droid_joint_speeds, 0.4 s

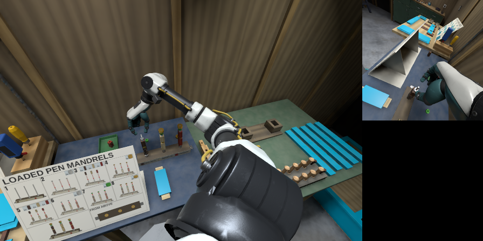R joints 18 51 95 86 -90 -33, 432 -374 1020, -19 17 -97, 67 75 0, 15, tips 15 26 124, 15 68 126, 6 44 74, -10 40 66, -21 39 60. Torso joints 447. Base. Head -58 45. Camera 34 -75 1552, 38 -60 -71, -85 -53 0

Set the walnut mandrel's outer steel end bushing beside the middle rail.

[-0.06, -0.14, -0.14, -0.14, 0.03, -0.20, 0.85, 0.000, 0.000, 0.000, 0.000, 0.000, 0.000, 0.000, 0.000, 0.000, 0.000, 0.000, 0.000, 0.000, 0.000, 0.000, 0.000, 0.000, 0.000, 0.000, 0.00, 0.00]
